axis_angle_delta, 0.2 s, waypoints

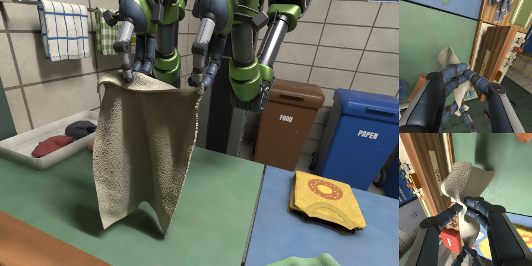R 646 -7 1177, 38 10 -92, -92 -3 -38, 1, tips 0 -13 146, 12 6 147, -12 5 147. L 645 128 1193, 39 -6 -92, 92 6 39, 0, tips 0 5 145, 12 -6 148, -12 -2 146. Base. Camera 1011 264 1273, -86 -29 -43, -36 93 8

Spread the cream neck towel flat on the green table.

right position: 0.1 0.0 2.3; rotation: 0.21 -0.98 0.00 1.2; gripper: 0.0; thumb: 0.0 1.3 -0.5; index: 0.0 -1.0 -0.4; middle: 0.0 -0.9 -0.4
left position: 0.2 0.1 2.2; rotation: -0.13 -0.99 0.05 0.6; thumb: 0.0 -1.0 -0.5; index: 0.0 1.1 -0.5; middle: 0.0 0.7 -0.3
base: 0.0 0.0 0.0
